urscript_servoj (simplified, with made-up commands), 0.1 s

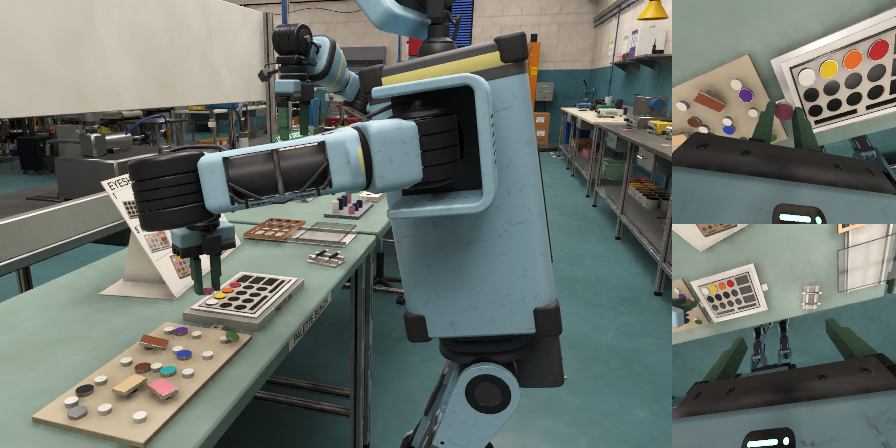R joints 109 40 -66 110 -74 115 -105, 389 -187 355, 0 0 -100, 0 -100 0, 110. L joints 93 33 -94 102 81 -83 36, 447 139 84, 0 1 -100, -55 -84 0, 25. Torso joints 500. Base. Camera -89 964 467, 30 -92 -26, -95 -31 0
right: servoj([1.9009, 0.6977, -1.1480, 1.9208, -1.2916, 2.0060, -1.8366])
right: rq_move(0)
left: servoj([1.6288, 0.5842, -1.6458, 1.7715, 1.4174, -1.4493, 0.6232])
left: rq_move(197)
set_torso([0.500])
set_base([0.000, 0.000, 0.0000])

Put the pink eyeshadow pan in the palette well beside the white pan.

right: servoj([1.9005, 0.6966, -1.1483, 1.9208, -1.2920, 2.0053, -1.8360])
left: servoj([1.5935, 0.4882, -1.6585, 1.7447, 1.3771, -1.4289, 0.7601])
left: rq_move(204)
